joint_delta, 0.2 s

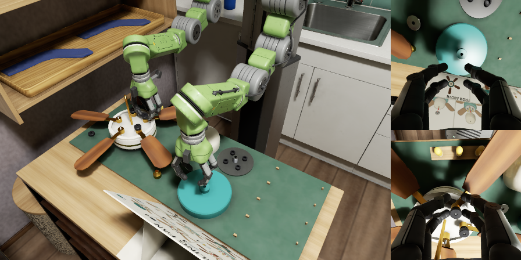R joints -25 -7 78 37 127 139 43, 491 -5 109, 0 0 -100, -32 95 0, 18, tips 19 -17 147, 18 18 147, -18 19 147, -18 -20 147. L joints 18 7 60 51 110 159 32, 535 348 139, 0 0 -100, -50 87 0, 31, tips 19 23 146, 18 -24 147, -18 -23 146, -18 24 147. Torso joints 741. Base. Camera 812 760 786, -41 -59 -69, -81 59 -3

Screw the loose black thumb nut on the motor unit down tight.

R494511475518495507666488t500504498i500495498m500494497r500507498 L500504485512497503497501i500500500m500500500r500500499 T503 B500500500
